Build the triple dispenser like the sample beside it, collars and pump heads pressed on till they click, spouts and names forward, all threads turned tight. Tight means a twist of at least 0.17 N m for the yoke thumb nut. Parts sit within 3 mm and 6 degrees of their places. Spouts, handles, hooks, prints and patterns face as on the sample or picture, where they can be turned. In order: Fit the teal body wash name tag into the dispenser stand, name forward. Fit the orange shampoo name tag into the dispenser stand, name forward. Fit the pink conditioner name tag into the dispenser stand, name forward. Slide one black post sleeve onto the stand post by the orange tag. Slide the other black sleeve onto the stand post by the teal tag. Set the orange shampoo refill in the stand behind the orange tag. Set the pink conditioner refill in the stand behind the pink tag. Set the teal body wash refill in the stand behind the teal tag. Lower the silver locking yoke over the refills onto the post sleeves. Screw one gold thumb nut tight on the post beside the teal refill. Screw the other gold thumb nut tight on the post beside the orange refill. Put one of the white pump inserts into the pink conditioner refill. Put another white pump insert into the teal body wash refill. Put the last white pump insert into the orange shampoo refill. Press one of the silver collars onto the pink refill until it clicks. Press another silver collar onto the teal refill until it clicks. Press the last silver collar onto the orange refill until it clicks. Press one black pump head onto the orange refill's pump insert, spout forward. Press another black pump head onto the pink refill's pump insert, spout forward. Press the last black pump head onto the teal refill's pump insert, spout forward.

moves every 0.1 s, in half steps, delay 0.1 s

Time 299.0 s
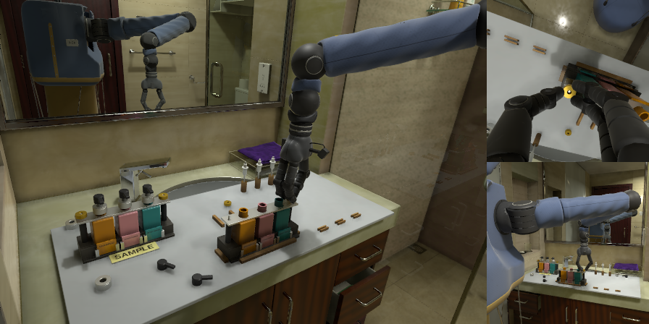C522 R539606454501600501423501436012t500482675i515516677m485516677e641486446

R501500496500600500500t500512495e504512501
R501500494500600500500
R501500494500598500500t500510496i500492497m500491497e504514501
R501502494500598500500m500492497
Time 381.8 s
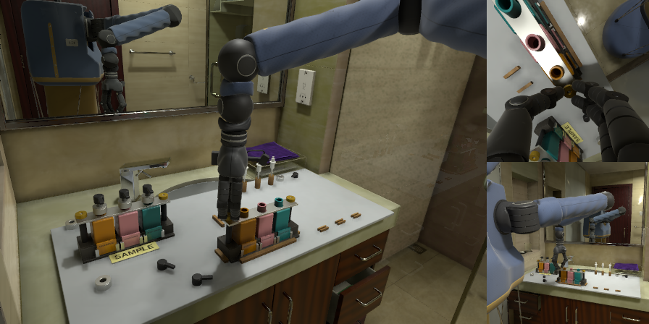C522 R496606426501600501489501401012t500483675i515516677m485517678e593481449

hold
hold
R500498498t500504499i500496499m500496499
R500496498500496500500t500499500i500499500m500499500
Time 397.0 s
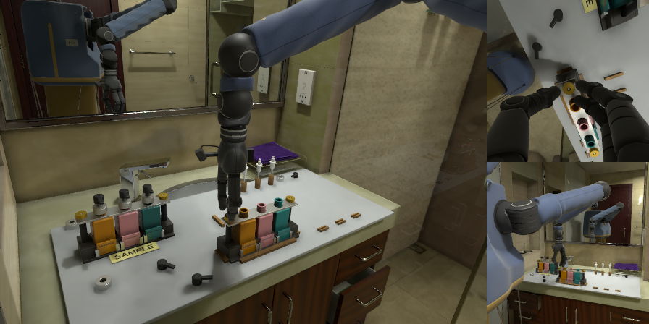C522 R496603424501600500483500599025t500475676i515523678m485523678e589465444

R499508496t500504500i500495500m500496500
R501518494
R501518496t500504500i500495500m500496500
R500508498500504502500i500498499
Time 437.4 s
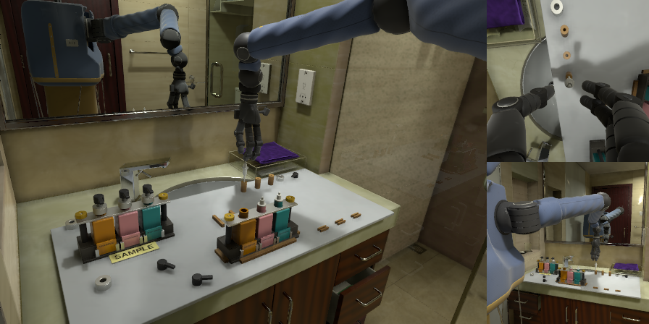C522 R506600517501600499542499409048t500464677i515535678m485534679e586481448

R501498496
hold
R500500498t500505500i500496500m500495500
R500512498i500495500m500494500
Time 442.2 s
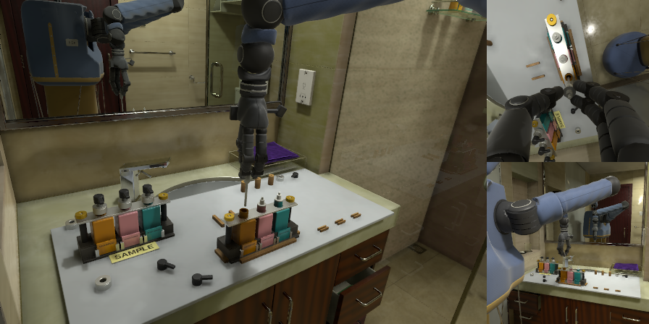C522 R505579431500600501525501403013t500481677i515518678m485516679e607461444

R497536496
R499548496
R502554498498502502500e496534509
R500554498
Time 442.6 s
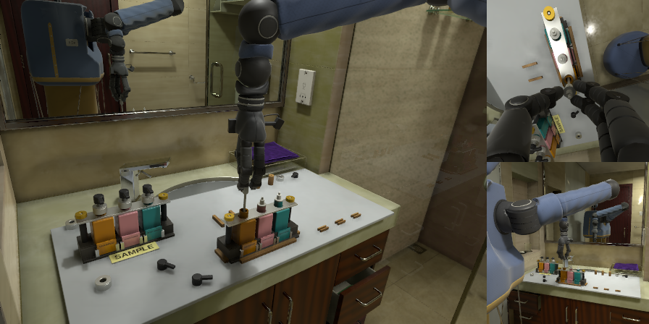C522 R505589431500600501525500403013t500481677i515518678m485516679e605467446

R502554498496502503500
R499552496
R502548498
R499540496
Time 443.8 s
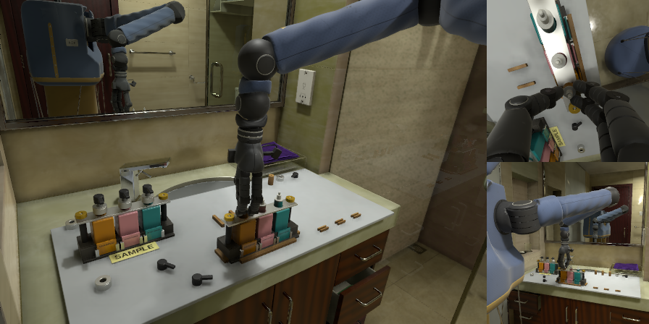C522 R505605431499600499524499403013t500481677i515518678m485516678e603476448

Rt500499500i500501500m500501500
Rt500498500i500503500m500502500
Rt500497500i500504500m500504500
Rt500496500i500505500m500505500
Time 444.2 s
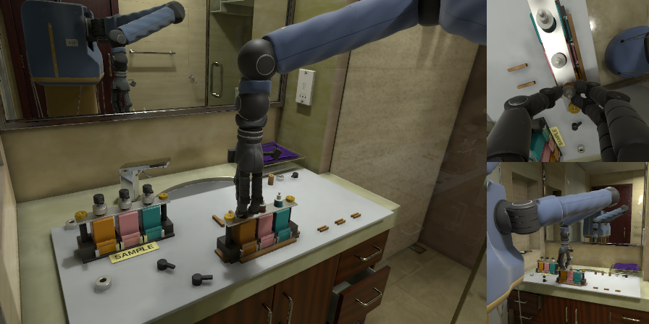C522 R505605431499600499524499403018t500479677i515520678m485518679e603476448

R500496498t500495500m500507500
Rt500497500i500502500m500505500
Rm500502500
hold
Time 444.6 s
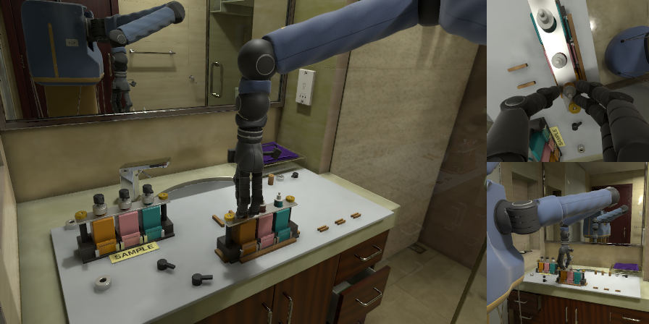C522 R505605431499600499524499403027t500475677i515524678m485524679e603476448

hold
hold
R499478496t500492500i500508500m500508500
R499454496t500484500i500516500m500516500
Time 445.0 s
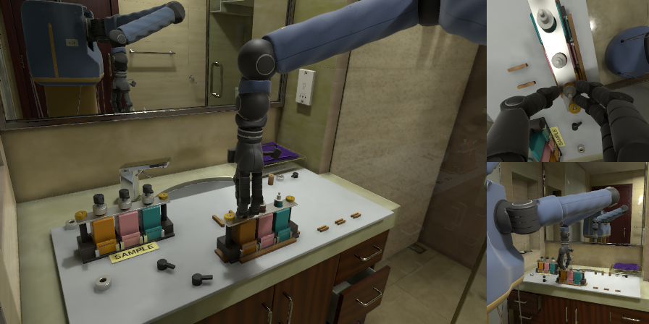C522 R505604431499600499524499403029t500473677i515525678m485525679e604475448

R499418496
R502390498e524446485
R500374498e523436481
R497372496e518438480
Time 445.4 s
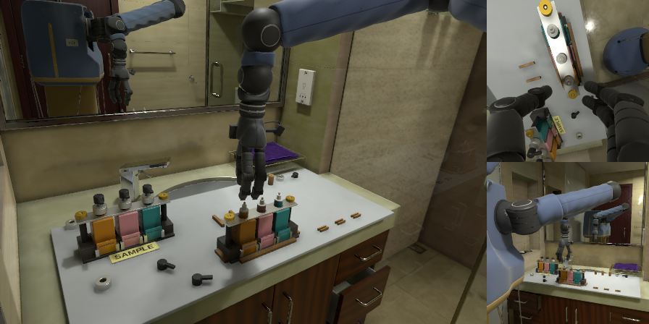C522 R505584431498600499524500403058t500459677i515539678m485539679e608464445

R488374490e506440478
R474380485e487438476
R447404470e451420467
R420434459e418428468
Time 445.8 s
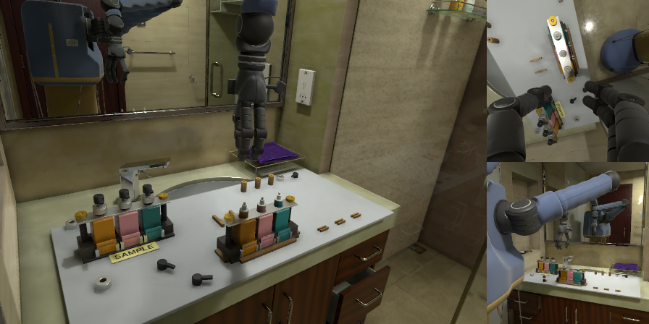C522 R499560428498600499524499403058t500459677i515539678m485540679e606449439

R400472449502500498500e395460476
R393502444e387494486
R390520441e383508487
R392522442e385512485
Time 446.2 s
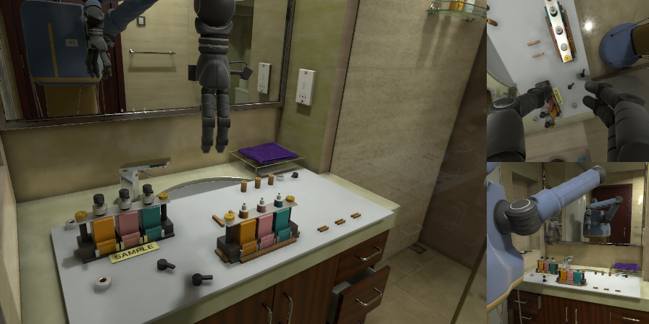C522 R477559417500600500524499403058t500459677i515539678m485540679e581444434

R394522442e386516480
R392524440e385520476
R390524441500502502500e386522470
R390526443
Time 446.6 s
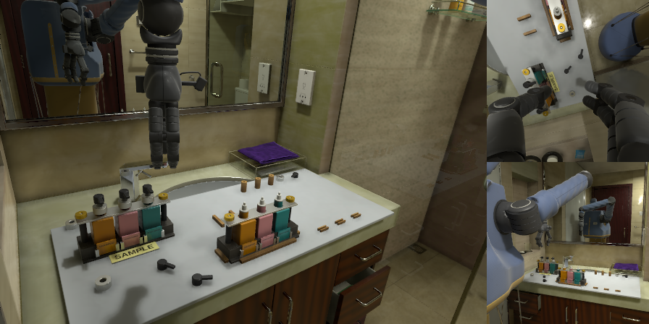C522 R455564405500600500523499403058t500459677i515539678m485540679e557446428

R395536444
R402548448502500502500
R415570454e404550468
R433590462e418562478
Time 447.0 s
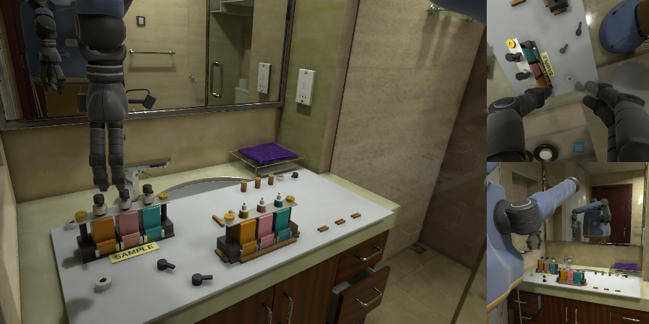C522 R434575395501600500523500403058t500459677i515540678m485540679e534454420

R461608477e442574493
R482618489500500502500e458582504
R495624497e467586509
R500622498e474590511
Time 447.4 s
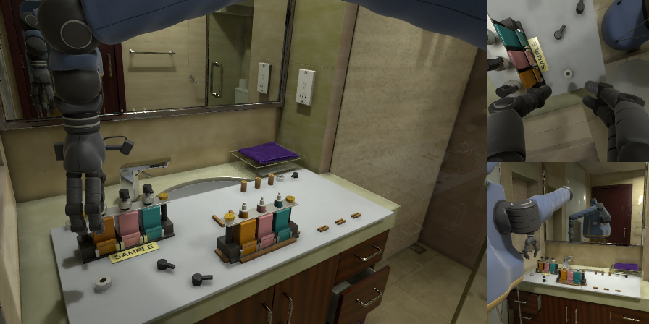C522 R428599392501600500523500403058t500459677i515540678m485540679e524469419

R502616498e480596514
R502600498e486584511
R502572500e489558504
R504544497e492538502
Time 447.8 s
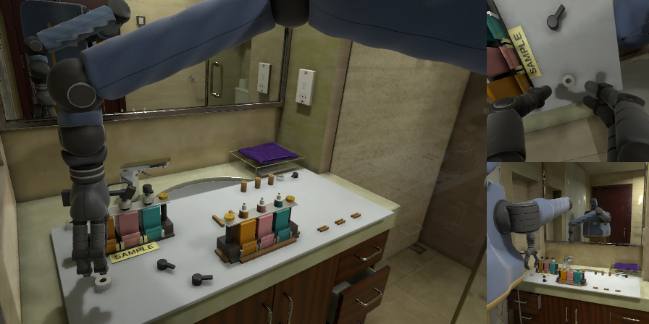C522 R428620391501600500523500403058t500459677i515540678m485540679e520485421

R502518498e496520501
Re496510499
R500498500502500500500
hold
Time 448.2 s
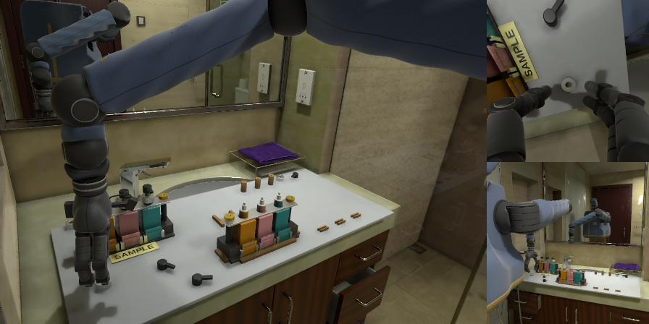C522 R428623392500600500523500403058t500459677i515540678m485540679e520486421

R500500498t500505500i500496500m500495500
R502510498t500512500i500488500m500487500
R502522498t500513500i500488500m500487500
R502532498t500513500i500488500m500487500
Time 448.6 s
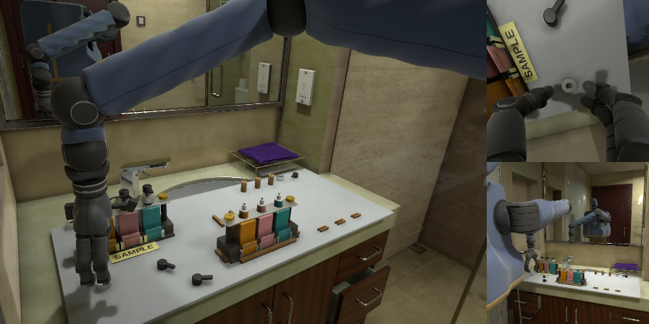C522 R428626392501600501523501403039t500469677i515531678m485530679e519488420

R500534498t500511500i500488500m500493500
R502528498t500506500i500495500m500493500
R502520498t500504500i500495500
Rt500506498i500496499m500495498
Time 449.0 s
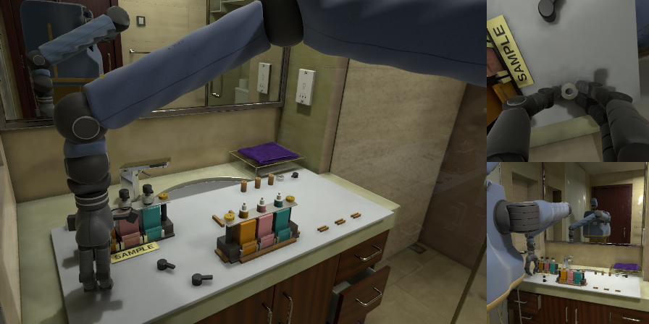C522 R428631392501600501523500403023t500477677i515523678m485522679e518492421

Rt500507497i500495498
Rt500508497m500495498
Ri500495498m500494498
Rt500506498i500496499m500495499
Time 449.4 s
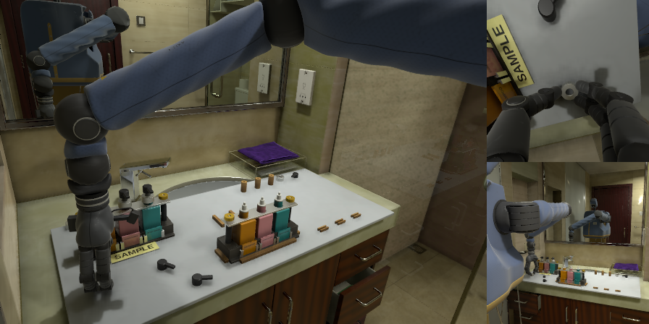C522 R428631392501600501523501403022t500478676i515523677m485522678e518492421

Rt500502500i500498500m500498500
Rt500499500i500501500m500501500
Rt500498500i500502500m500502500
Rt500497500i500503500m500504500
Rt500496500i500503501
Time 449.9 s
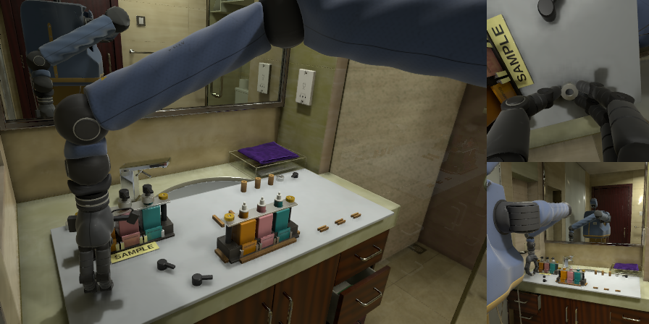C522 R428632392501600501523500403026t500476676i515524677m485524678e518493421

Ri500503501m500503500
Ri500501501
Rt500499500
hold
R499498496
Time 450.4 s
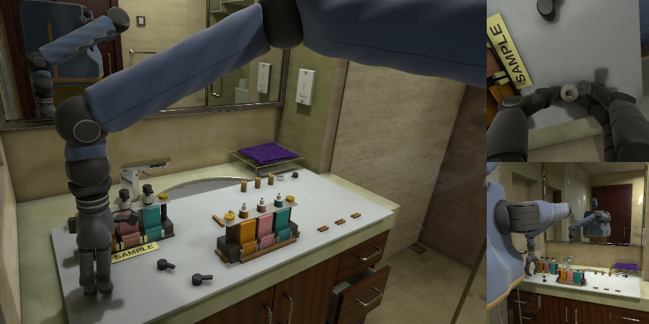C522 R428632392501600501523501403032t500472676i515527678m485527678e518493421

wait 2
Rt500504500i500495500m500495500
Rt500505500i500494500m500494500
Ri500494500
Rt500501500i500499500m500499500
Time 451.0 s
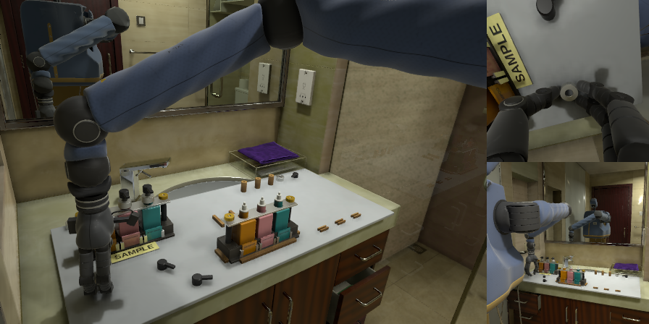C522 R428632392501600501523501403026t500475677i515523679m485523678e518493420

Rt500511496i500491497m500492497
Rt500523490i500482493m500483493
Rt500529486i500476490m500477490
hold
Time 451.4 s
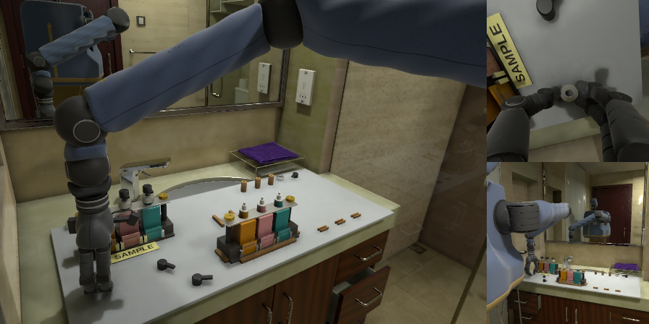C522 R428632392501600501523501403021t500478675i515521678m485521678e518493420

Rt500523490i500480492m500481493
Rt500519493i500483494m500483494
hold
hold
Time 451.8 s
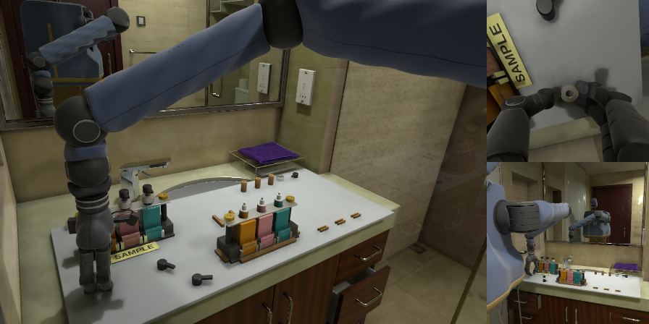C522 R428632392501600501523501403021t500478675i515521678m485521677e518493420

R500480498
R502460500
R516440507
R536434515
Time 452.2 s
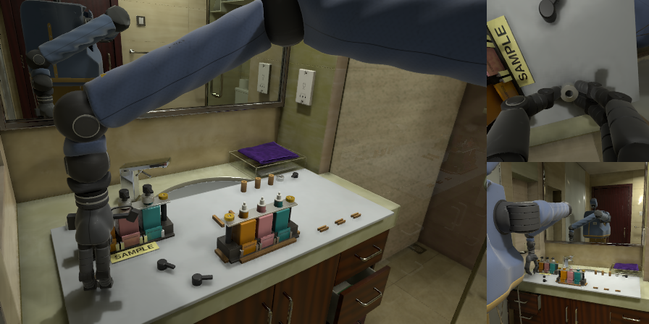C522 R428627392500600501523501403021t500478676i515521678m485521677e521488422

R563438530t500522491i500482493
R586444544e582456545
R598452550498500498500t500524489i500480492m500480492e595458548
R600454551t500527488i500478491m500478492e599464545
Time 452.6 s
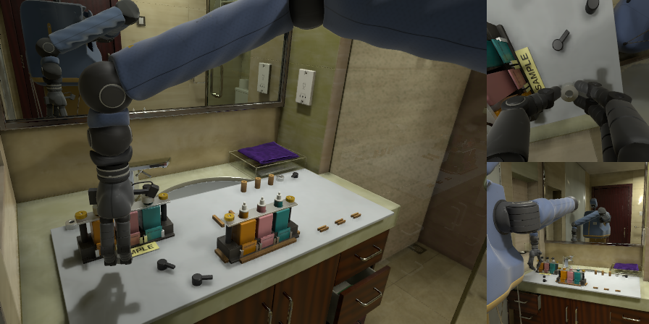C522 R443615400500600501523501403021t500478676i515521678m485521677e538478431

R600458551t500528487i500477491m500477491e598474541
R600458549i500476490e601472537
R602458551498498498500e607472534
R602458551e608474529
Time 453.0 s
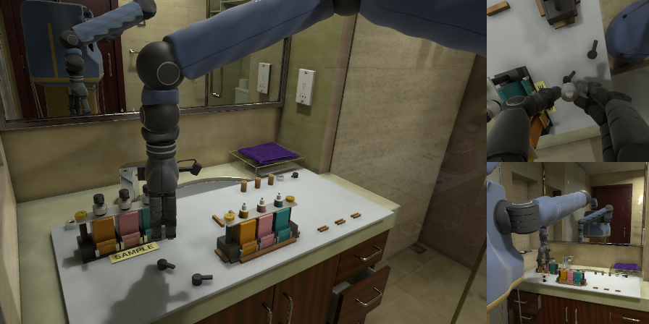C522 R464607411500600500523500403020t500478675i515521678m485521678e561471439

R602458551t500527487i500477491e607478523
R600458551e608478519
R600458551e609482515
R600456551499498496500e610482510
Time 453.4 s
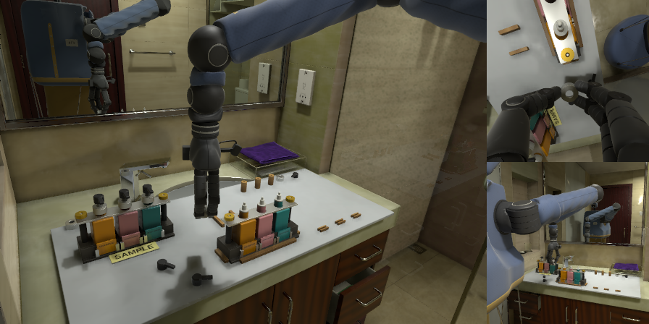C522 R485598422500600499524499403020t500478675i515521678m485521678e585466444

R602458551e611486506
R598460550500500498500e606488501
R591466547e604494499
R582476541500500498500e587500497
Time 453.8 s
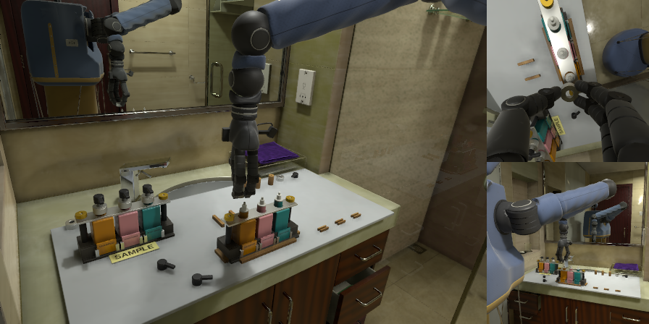C522 R506590434501600498524498403020t500478675i515521678m485521678e609463445

R556492525
R529504512t500524489i500479491m500479492
R509506504t500521491i500481493m500482493
Rt500519493i500484494m500484495
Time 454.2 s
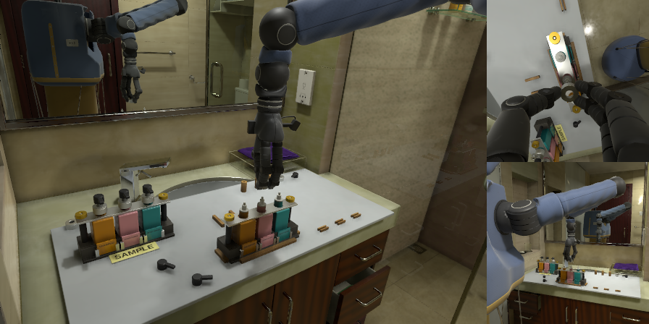C522 R517589439501600498525498403020t500478675i515521678m485521678e617464444

hold
Rt500519492m500484494
R501498496
R500508498t500519492
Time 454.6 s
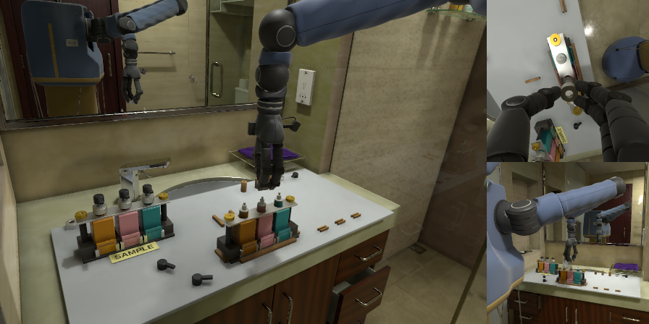C522 R517590439501600498524498403021t500478676i515521678m485521678e617464444

R500518498t500518493m500485495
R500528498500502500500
R500534498i500485495
R500536498
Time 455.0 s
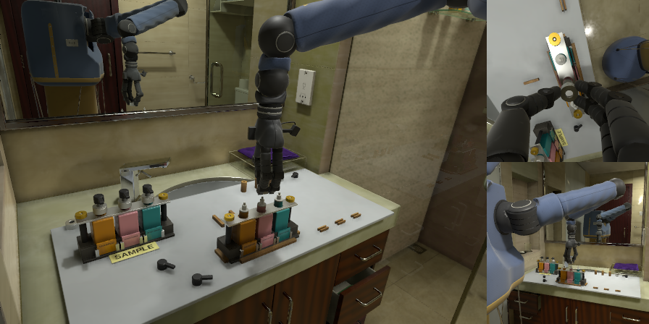C522 R517595439502600498524498403021t500478676i515521678m485521678e615467445

R501534496e495520507
R501524496e495514505
R499516496e499512504
R499512496e496510503
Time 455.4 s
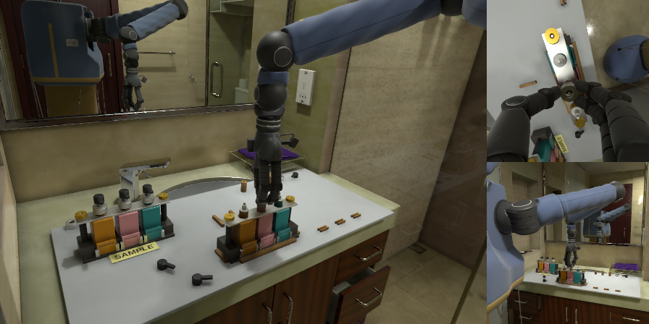C522 R517601439502600498524498403021t500478676i515521678m485521678e614470446

R500510498
R500504498
hold
hold
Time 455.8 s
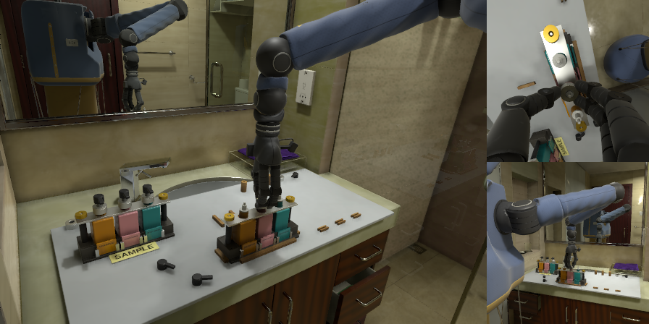C522 R517604440501600498524498403021t500478676i515521678m485521678e613471447

R501502496e503516504
R501506496500502500500e507528507
R502510498e510536508
R500512498e506532507
